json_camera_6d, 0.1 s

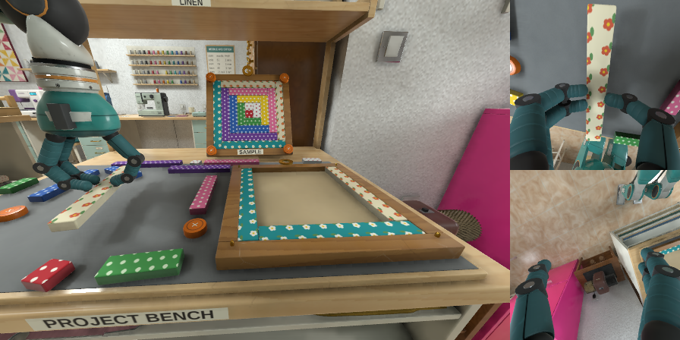R 458 -117 -84, 0 93 37, -95 -11 28, 126, tips 0 -75 146, 12 74 147, -12 74 147. L -258 28 289, -4 93 37, 97 -6 25, 21, tips 0 21 130, 12 -17 130, -12 -17 131. Base. Head 18 22. Camera 195, 0 -93 -37
{"right": {"position": [0.458, -0.117, -0.084], "rotation": [-0.303, 0.356, -0.884, -0.953, -0.110, 0.282], "gripper": 0.126, "thumb": [0.000, -0.075, 0.146], "index": [0.012, 0.074, 0.147], "middle": [-0.012, 0.074, 0.147]}, "left": {"position": [-0.258, 0.028, 0.289], "rotation": [-0.252, -0.369, 0.895, 0.967, -0.056, 0.249], "gripper": 0.021, "thumb": [0.000, 0.021, 0.130], "index": [0.012, -0.017, 0.130], "middle": [-0.012, -0.017, 0.131]}, "base": [0.000, 0.000, 0.000], "head": [0.309, 0.384]}

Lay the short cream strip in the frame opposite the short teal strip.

{"right": {"position": [0.458, -0.117, -0.083], "rotation": [-0.303, 0.355, -0.884, -0.953, -0.111, 0.282], "gripper": 0.126, "thumb": [0.000, -0.075, 0.146], "index": [0.012, 0.074, 0.147], "middle": [-0.012, 0.074, 0.147]}, "left": {"position": [-0.202, 0.017, 0.311], "rotation": [-0.463, -0.343, 0.817, 0.886, -0.146, 0.441], "gripper": 0.006, "thumb": [0.000, 0.015, 0.127], "index": [0.012, -0.012, 0.128], "middle": [-0.012, -0.012, 0.129]}, "base": [0.000, 0.000, 0.000], "head": [0.308, 0.384]}
